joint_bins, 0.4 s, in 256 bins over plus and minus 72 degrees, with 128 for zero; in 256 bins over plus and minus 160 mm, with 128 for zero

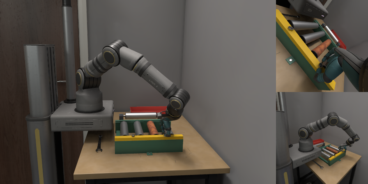R joints 58 54 29 81 3 75 -134, 409 -191 76, 0 0 -100, -14 99 0, 15, tips 14 20 91, 14 59 92, 5 36 59. Torso joints 581. Base. Camera 207 -1098 465, 9 97 -21, 100 -9 1

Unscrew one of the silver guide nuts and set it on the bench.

144 106 129 169 171 73 156 45 128 128 128 128 127 128 128 128 129 128 128 128 128
